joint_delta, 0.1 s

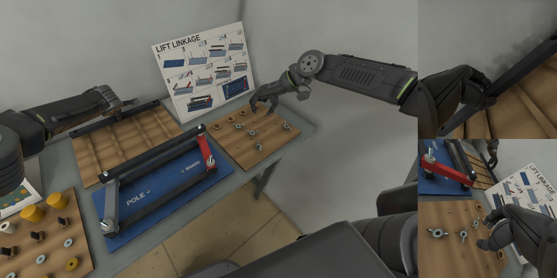R joints 101 76 -109 93 116 -51 -43, 514 -365 121, 0 0 -100, 65 76 0, 33, tips 13 17 105, 20 62 105, 5 62 105, -8 34 55, -18 33 50. L joints 89 10 -118 49 61 -46 77, 739 121 52, 13 3 -99, -96 -25 -14, 15, tips 13 -24 104, 20 -52 105, 5 -52 105, -8 -34 50, -18 -34 45. Torso joints 655. Base. Head -20 50. Camera 128 -28 541, 60 -22 -77, -34 -94 0

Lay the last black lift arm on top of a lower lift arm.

R500501500501499500500499t499500500i500500500m500500500r500500500l500500499 L580572503716464408597485t501485495i499508498m499507497r500500499l500499499
